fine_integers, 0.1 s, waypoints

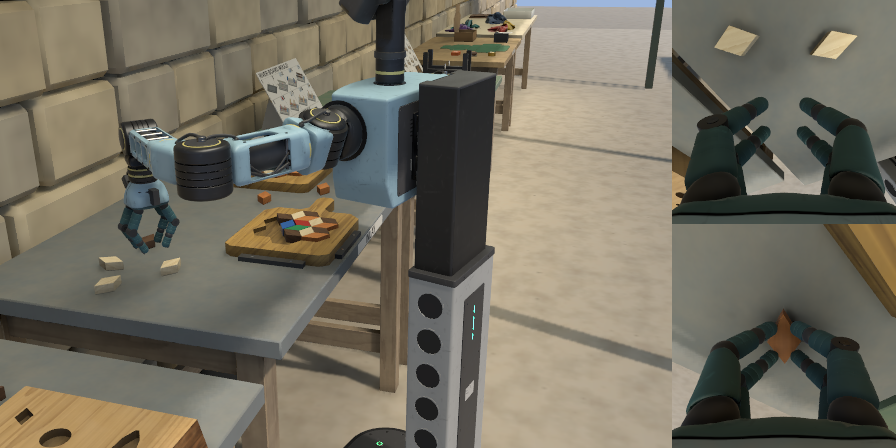R 451 -508 31, 0 0 -100, 83 -56 0, 12, tips 19 -14 131, 19 14 131, -19 15 131, -19 -14 131. L 393 389 115, 0 0 -100, -29 -96 0, 32, tips 18 24 132, 19 -24 131, -19 -24 131, -19 23 131. Base. Camera -699 1342 672, 52 -78 -35, -84 -55 -1
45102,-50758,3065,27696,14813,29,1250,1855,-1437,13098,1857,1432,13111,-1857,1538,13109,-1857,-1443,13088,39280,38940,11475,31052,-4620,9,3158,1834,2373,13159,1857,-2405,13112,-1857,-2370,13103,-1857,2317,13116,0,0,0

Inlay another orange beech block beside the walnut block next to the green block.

45101,-50746,3985,27807,14605,37,0,1857,-902,12928,1857,559,12807,-1857,829,12819,-1857,-594,12844,39285,38936,11477,31077,-4618,-94,3147,1829,2368,13162,1857,-2461,13085,-1857,-2442,13069,-1857,2348,13123,-37,4,0
